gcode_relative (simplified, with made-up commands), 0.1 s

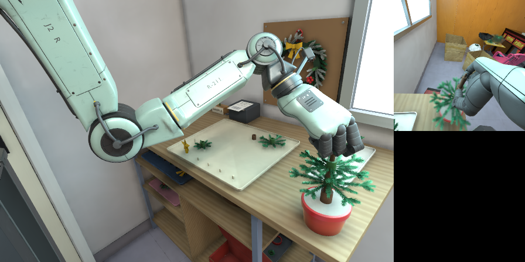R 534 -252 220, 36 -9 -93, -23 -97 0, 4, tips 22 39 128, 24 70 131, 8 54 76, -13 51 68. Camera 73 -480 521, 44 78 -44, 84 -54 -12

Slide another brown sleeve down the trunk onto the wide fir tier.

G91 G1 X-0.1 Y0.0 Z-6.2 A0.0 B0.0 C0.0 S0.0
